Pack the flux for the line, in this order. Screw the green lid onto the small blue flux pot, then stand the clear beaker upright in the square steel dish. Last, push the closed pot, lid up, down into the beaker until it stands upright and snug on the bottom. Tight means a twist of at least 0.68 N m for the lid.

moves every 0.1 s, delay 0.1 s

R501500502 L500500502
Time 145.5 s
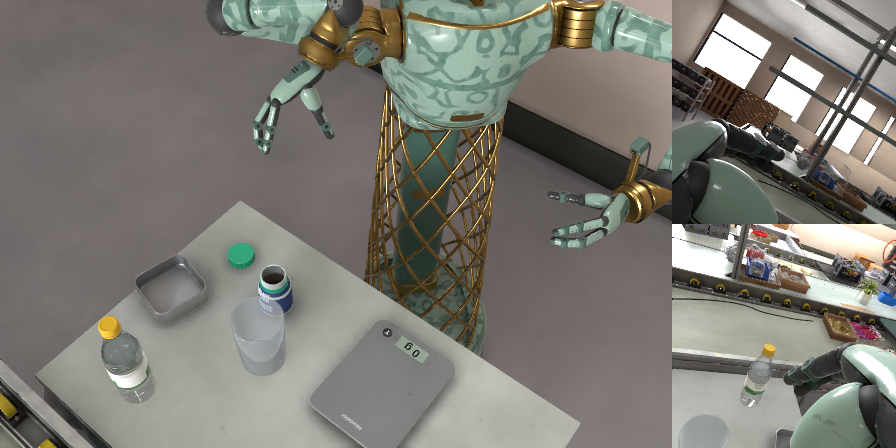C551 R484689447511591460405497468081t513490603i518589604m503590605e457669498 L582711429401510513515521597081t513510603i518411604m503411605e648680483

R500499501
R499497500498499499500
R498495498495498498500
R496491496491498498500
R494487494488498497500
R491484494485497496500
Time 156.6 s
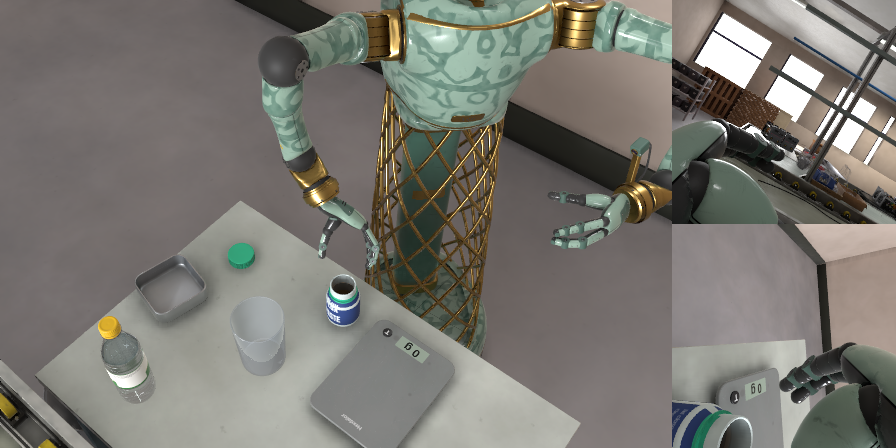C551 R503759444490587451598500479072t513497604i518581606m503582605e480666464 L582711429401510513515521597081t513510603i518411604m503411605e648680483

R500500501500500500500
hold
hold
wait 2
R499500501
hold
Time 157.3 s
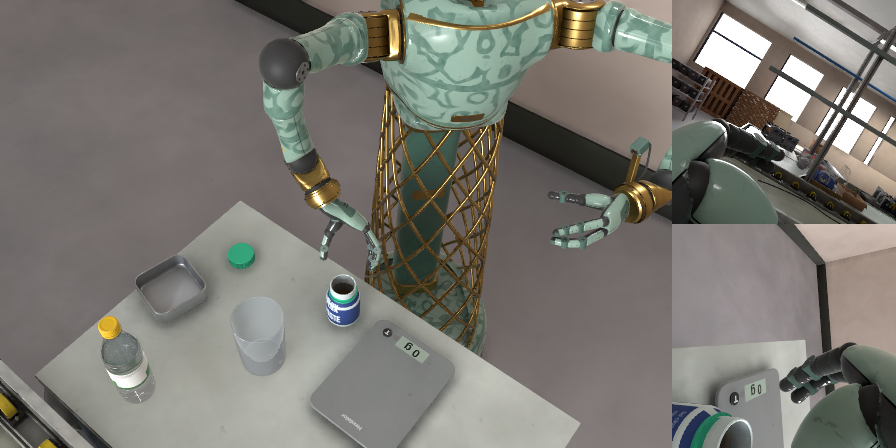C551 R503759444490587451598500479072t513497604i518581606m503582605e480666464 L582711429401510513515521597081t513510603i518411604m503411605e648680483

hold
hold
R499505499
R499510496
R498515492
R497519490
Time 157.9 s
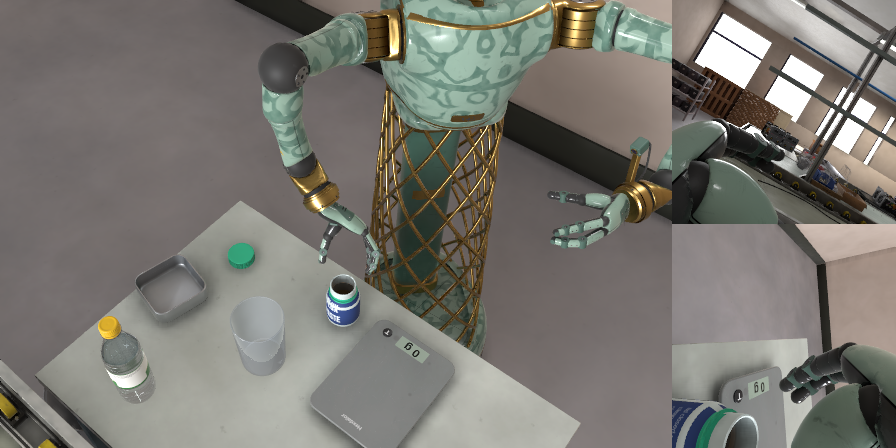C551 R503762442490587451598500479072t513497604i518581606m503582605e480671463 L582711429401510513515521597081t513510603i518411604m503411605e648680483

R498518491
R499515493
R499511495
R499507497
hold
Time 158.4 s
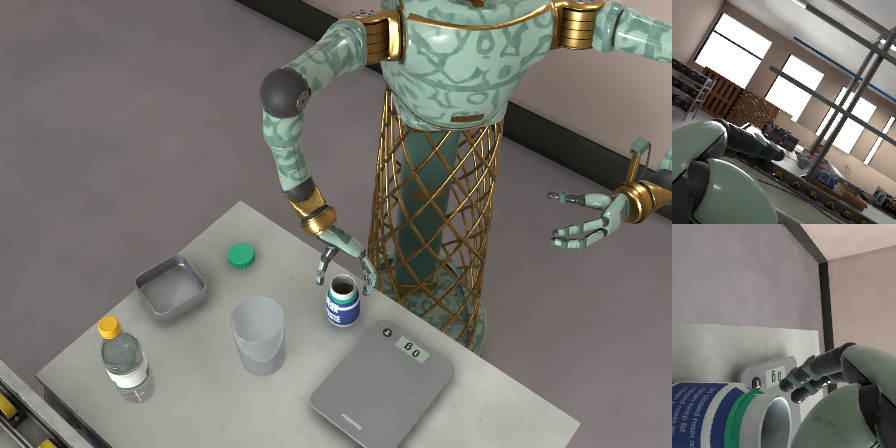C551 R502770438490587451598500479072t513497604i518581606m503582605e480677460 L582711429401510513515521597081t513510603i518411604m503411605e648680483

hold
hold
Rt500506500i500496500m500495500
hold
Rm500495500
Rt500505500i500497500m500495500
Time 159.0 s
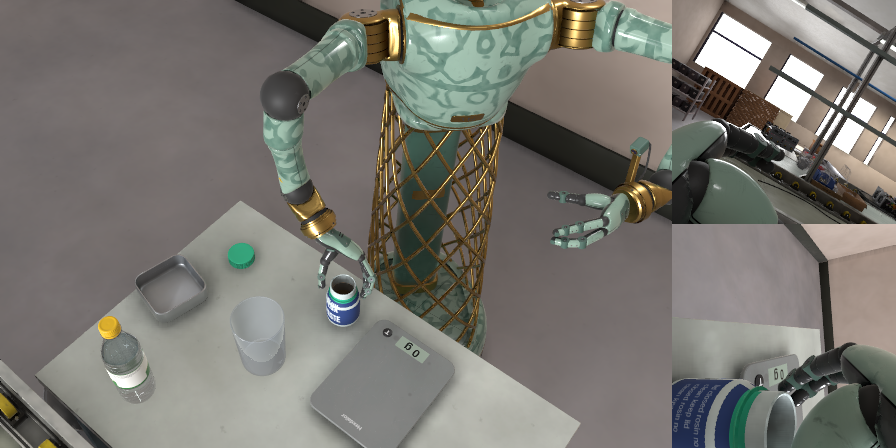C551 R501771437490587451598500479063t513502604i518578606m504577605e480678460 L582711429401510513515521597081t513510603i518411604m503411605e648680483

Rt500505500i500496500m500495500
Rt500505500m500495500
Rt500505500i500496500m500495500
Rt500505500i500497500m500495500
Rt500504500i500496500m500495500
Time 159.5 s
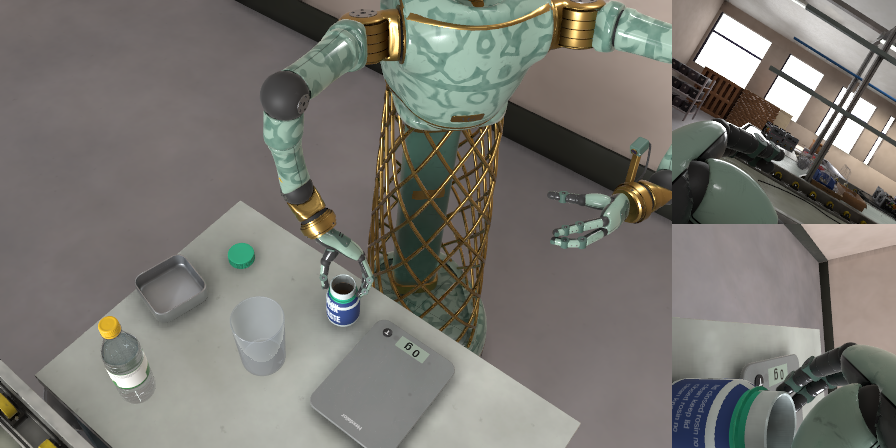C551 R501771437490587451598500479050t513509604i518573606m504570605e480678460 L582711429401510513515521597081t513510603i518411604m503411605e648680483

Rt500504500i500496500m500495500
Rt500504500i500496500m500495500
Rt500504500i500496500m500495500
Rt500499500i500495500m499500500
Ri500498500m500501500
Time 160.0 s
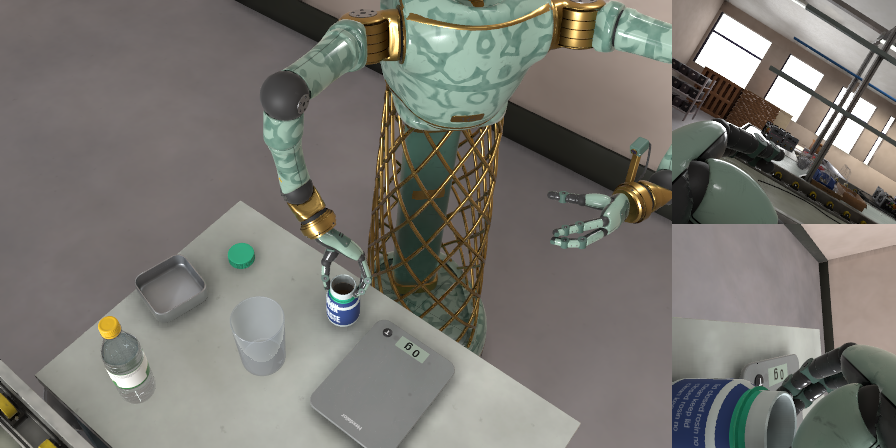C551 R501771437490587451598500479042t513512605i517568606m504565606e480678460 L582711429401510513515521597081t513510603i518411604m503411605e648680483

Rt500512499i500494499m500496499
Rt502525495i500487498m501491498
Rt503533491i500481496m500489497
Rt502528492i499483496
Rt502522495i499485497
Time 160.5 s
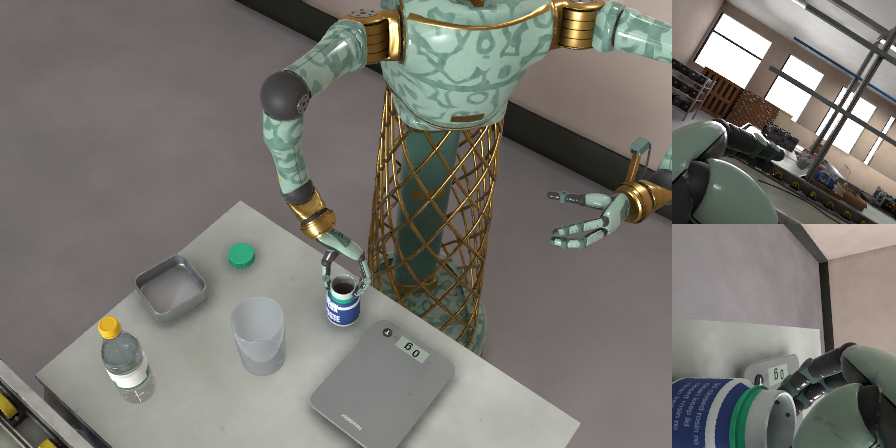C551 R501771437490587451598500479038t513514604i518566605m503564605e480678460 L582711429401510513515521597081t513510603i518411604m503411605e648680483

hold
hold
Rm501491498
hold
R501496501 L498503502
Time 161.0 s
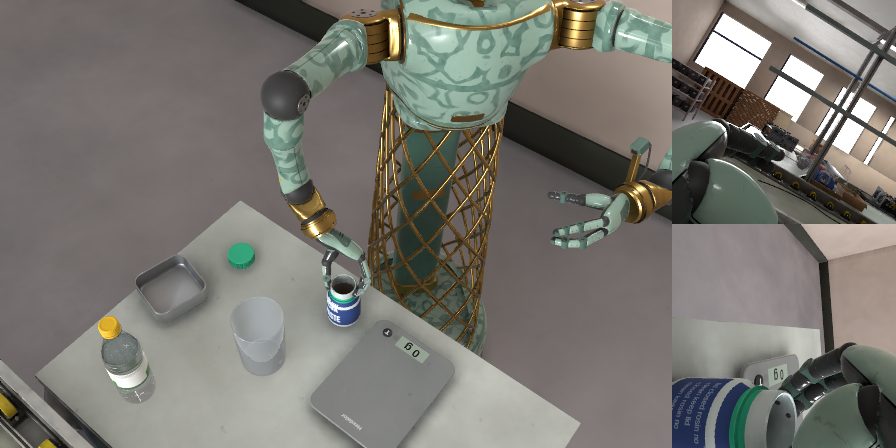C551 R502771437490587451598500479038t513514605i517566605m503564605e480678460 L582711429401510513515521597081t513510603i518411604m503411605e648680483

R502488501 L495511503501499500500
R508478501 L491522504503499500500
R520470501 L487535505504499500500
R534470500t500526493i500483496m500490497 L484544506505498500500
R545478499t501529492i500481496m500489497 L482548507506498500500
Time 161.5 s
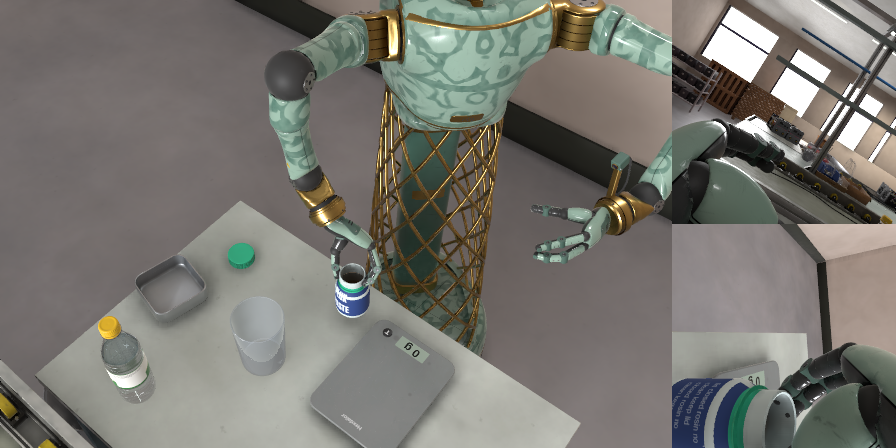C551 R510759437489587451598500479038t514514605i518566605m503564605e485666461 L576726430401509511513515598081t513510603i518411604m503411605e644690478

R550486500t501531490i499479495m501488496 L482549506506498499500
R548491500501500500500 L482549506506497499500
R538495500 L481548507505497499500
R525497501t502531490 L480547507505498499500
R513498502 L477542506505498499500
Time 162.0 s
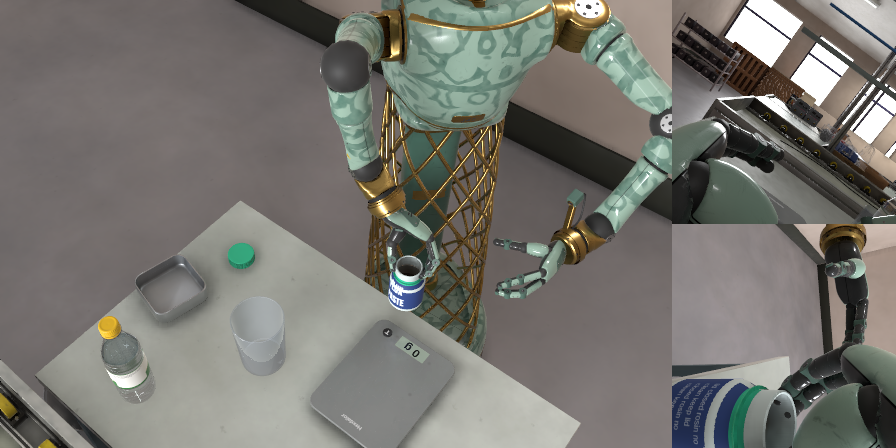C551 R531755435488587452598501479038t513514605i518566605m504563605e502662457 L566751433401508508509506599081t513510603i518411604m503411605e636705474

L473533505504498499500
R499499501 L467522505503499499500
L461511504
L460506504
L461504504
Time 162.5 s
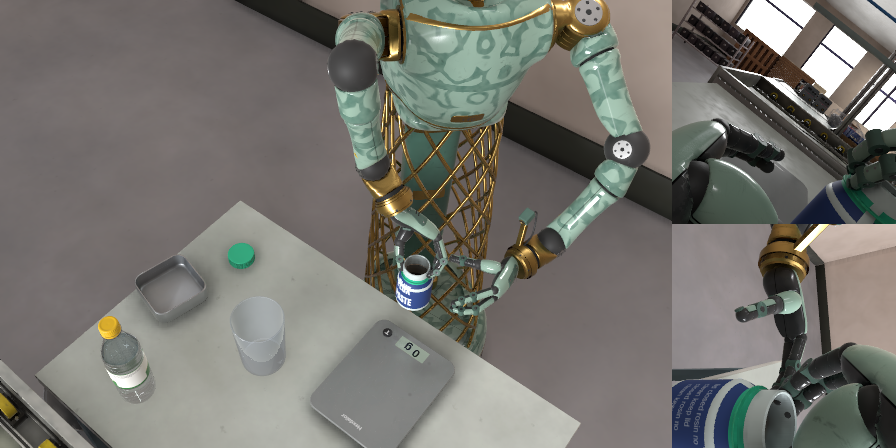C551 R533754435489587452598501479038t513514605i518566605m504563605e505662457 L546765435401508507507500600081t513510603i518411604m503411605e619721474

L465502503
L472501503
L480501503
L488500503
L494500502
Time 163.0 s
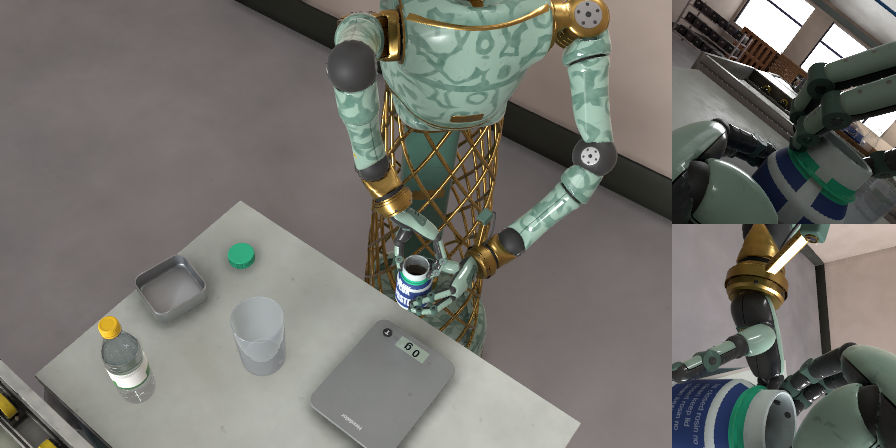C551 R533754435489587452598501479038t513514605i518566605m504563605e505662457 L532766436401508507507500600081t513510603i518411604m503411605e610725474

hold
hold
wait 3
L501498503
hold
hold
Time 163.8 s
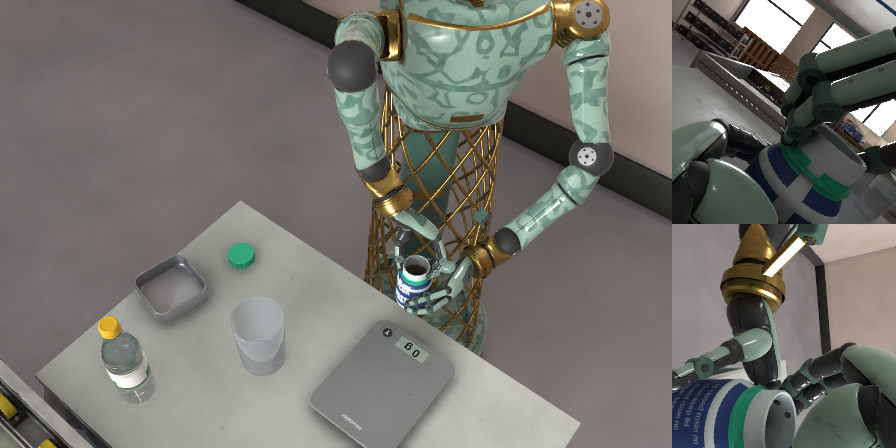C551 R533754435489587452598501479038t513514605i518566605m504563605e505662457 L531766436401509507507500600081t513510603i518411604m503411605e609725474

R502499502 L502499502
hold
R501500502 L501499502t500496501i500504501m500504500
Lm500505500
Lt500496501i500506501m500505500
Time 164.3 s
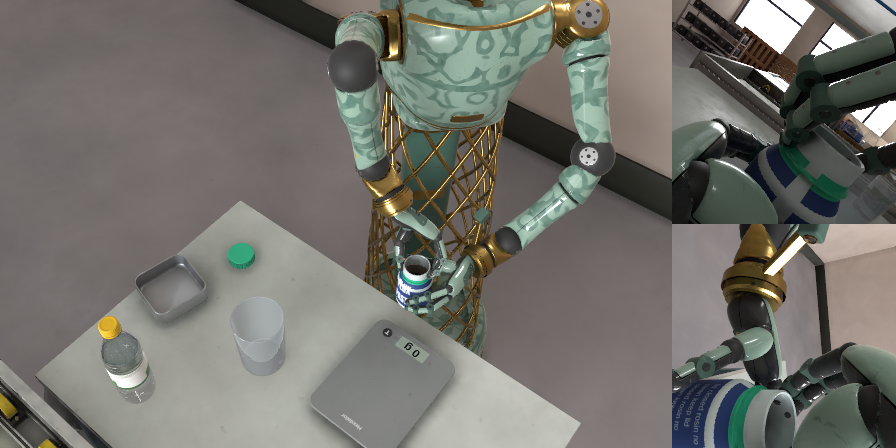C551 R533755436489587452598501479038t513514605i518566605m504563605e505662457 L532766437401509507507500600081t513508604i518413605m503412605e609725474

Lt500494500i500505500m500505500
Lt500494500i500505500m500505500
Li500504500m500505500
Lt500495500i500504500m500505500
Lt500495500i500504500m500505500
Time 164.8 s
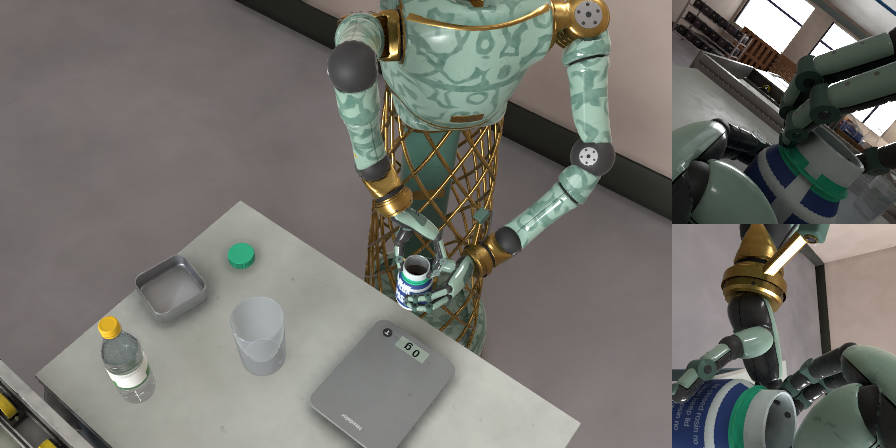C551 R533755436489587452598501479038t513514605i518566605m504563605e505662457 L532766437401509507507500600066t513500604i518422605m504421605e609725474

Lt500494500i500504500m500505500
Lt500495500i500504500m500505500
Lt500495500i500499500m500505500
Lt500495500i500499500m500501500
Lt500499500i500501500
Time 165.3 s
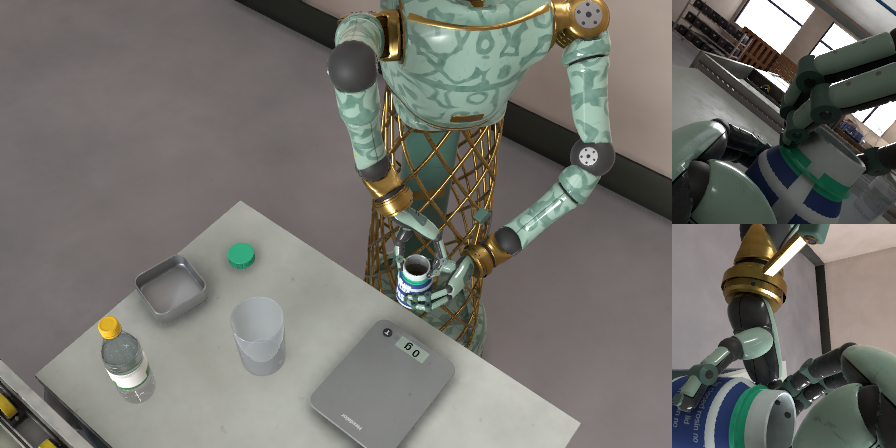C551 R533755436489587452598501479038t513514605i518566605m504563605e505662457 L532766437401509507507500600056t513494604i518424605m504426605e609725474

Lt500489500i500509500m500504500
Lt501477497i500517499m500510499
Lt502468493i500521498m500513498
hold
Lt503469492i499522497m500514497
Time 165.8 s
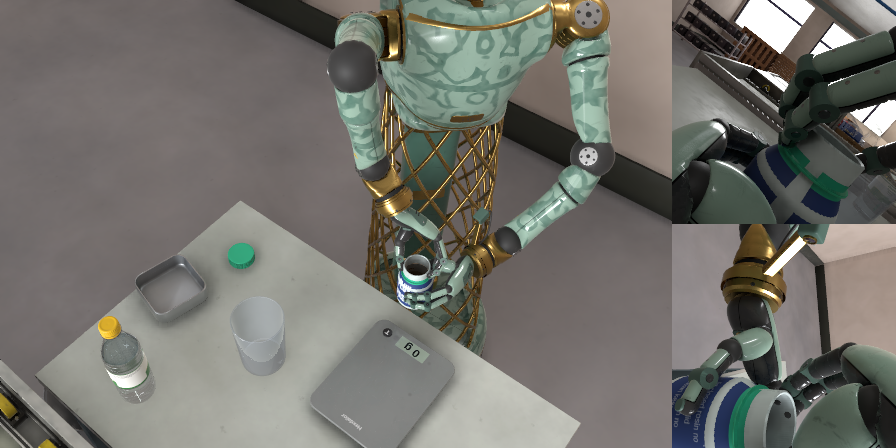C551 R533755436489587452598500479038t513514605i518566605m504563605e505662457 L531766437401509507507500600051t513490604i518427605m503427605e609725474

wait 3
Rt500524494i500484497m500491498
Rt500508499i500495500m500497500
Rt500499500i500501500m500501500
Rt500498500i499502500m500502500
Rt500497500i500503500m500503500
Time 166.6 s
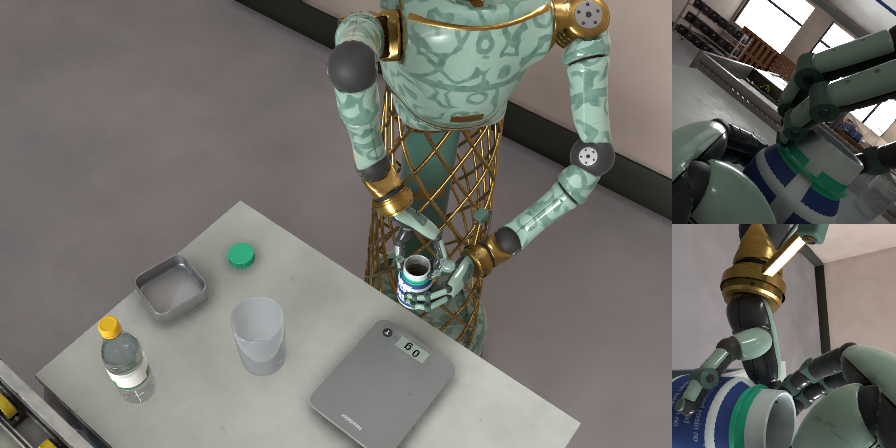C551 R533754436489587452598500479040t514513605i518567606m503565606e505662457 L531766437401509507507500600050t513490604i517428605m503428605e609725474

Rt500496500i500503500m500504500
Rt500488499i500512499m500511499
Rt499482500i500516500m500518500
Rt499484500m500516500
hold
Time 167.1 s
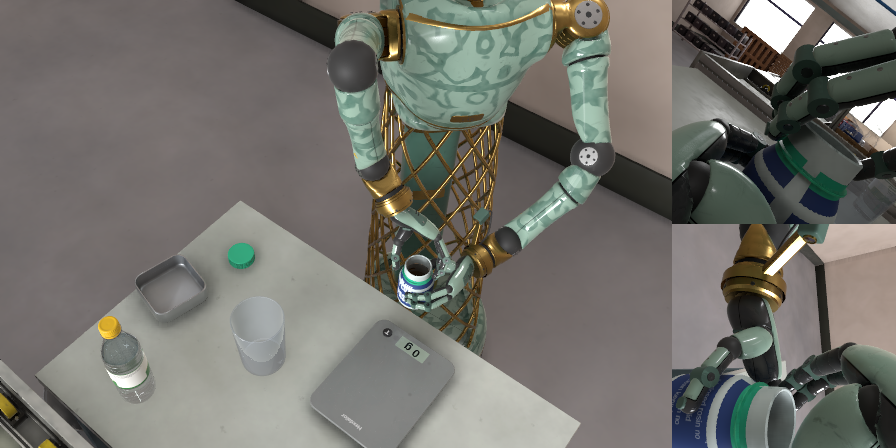C551 R533754436489587452598501479071t513498605i518584606m503580606e505662457 L532766437401509507507500600050t513491604i517428605m503428605e609725474

hold
hold
hold
Re510500499
Re522499500 Lt502468493i500520498
Re527499501
